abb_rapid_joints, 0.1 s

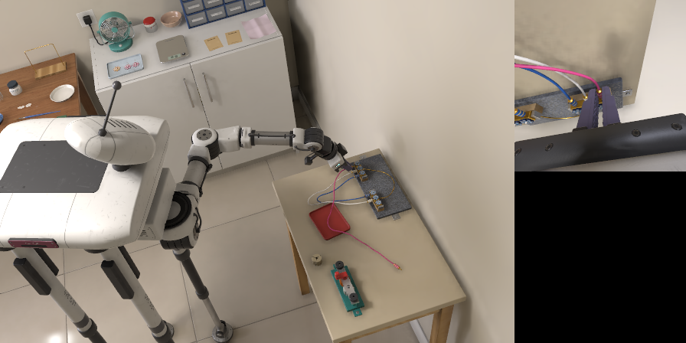R joints -93 89 95 92 -75 -57 -26, 718 450 42, 47 20 -86, -39 92 1, 8. Torso joints 596. Base. Camera 810 -920 1623, -20 64 -75, 98 12 -16
MoveAbsJ [-93.1,88.8,94.8,91.7,-75.4,-57.2,-25.8], vmax, fine, tool0;
g_MoveTo 7.8;
Set_torso [595.5];
Set_base [0.0,0.0,0.0];

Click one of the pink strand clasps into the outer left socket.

MoveAbsJ [-92.6,88.7,94.7,90.9,-75.5,-57.2,-25.4], vmax, fine, tool0;
g_MoveTo 0.0;
